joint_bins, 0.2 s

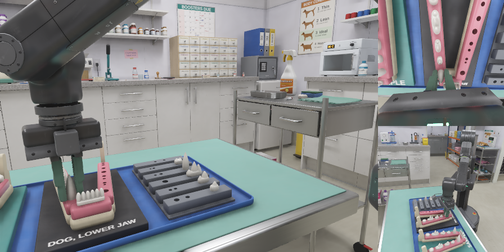R joints -7 62 60 0 58 -126, 701 18 72, 0 0 -100, -72 -69 0, 16. Torso joints 401. Base. Camera 422 377 269, 18 -96 -21, -98 -18 -2

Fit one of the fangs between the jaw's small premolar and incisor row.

128 128 128 128 128 128 65 128 128 128 128
